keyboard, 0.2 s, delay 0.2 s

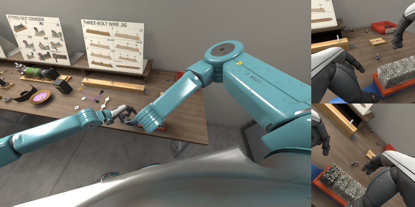R -17 486 254, -1 100 -1, 19 1 98, 83, tips 15 -2 124, 21 95 125, 4 96 125. L -126 525 273, 60 79 -10, -17 0 -98, 37, tips 16 -11 124, 15 -82 125, 7 -44 72. Base. Head -13 54. Camera 584, 0 81 58, 100 0 0

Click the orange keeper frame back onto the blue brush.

R> d18 r7 s4 x3 L> a6 r12 w1
